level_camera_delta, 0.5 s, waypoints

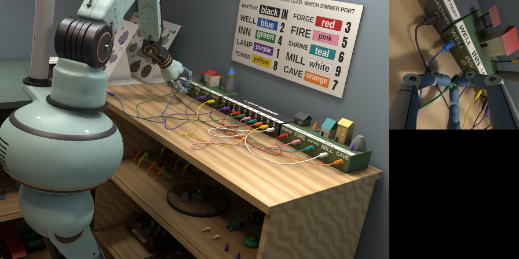R 18 485 1799, 57 73 39, 79 -35 -50, 11, tips 0 -15 132, 10 5 132, -12 7 132. Base. Camera 539, 4 34 94, 99 -11 0

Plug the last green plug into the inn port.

R521524510501501499489t500504497i500500500m503495497 B500500500
